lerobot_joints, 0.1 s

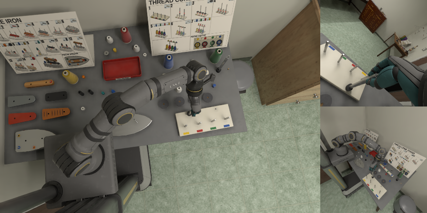R joints 54 58 -20 52 -15 89 120, 201 -489 172, 0 -1 -100, -100 8 0, 6, tips 13 30 105, 17 49 105, 3 48 105. Torso joints 595. Base. Camera 48 -312 1095, 19 -3 -98, -15 -99 0
{"j1.pos": 53.6, "j2.pos": 58.5, "j3.pos": -20.0, "j4.pos": 52.0, "j5.pos": -15.4, "j6.pos": 89.0, "j7.pos": 120.2, "grip.pos": 7, "thumb_x.pos": 12.8, "thumb_y.pos": 29.9, "thumb_z.pos": 104.7, "index_x.pos": 17.4, "index_y.pos": 48.5, "index_z.pos": 105.0, "middle_x.pos": 3.4, "middle_y.pos": 48.4, "middle_z.pos": 104.8, "t1.pos": 595.0, "forward.pos": 0.0, "left.pos": 0.0, "turn_left.pos": 0.0}

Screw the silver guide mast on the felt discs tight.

{"j1.pos": 56.7, "j2.pos": 65.9, "j3.pos": -20.3, "j4.pos": 38.5, "j5.pos": -11.0, "j6.pos": 100.1, "j7.pos": 126.1, "grip.pos": 6, "thumb_x.pos": 13.7, "thumb_y.pos": 29.8, "thumb_z.pos": 104.7, "index_x.pos": 17.5, "index_y.pos": 48.5, "index_z.pos": 105.0, "middle_x.pos": 3.4, "middle_y.pos": 48.4, "middle_z.pos": 104.8, "t1.pos": 595.3, "forward.pos": 0.1, "left.pos": 0.1, "turn_left.pos": 0.0}
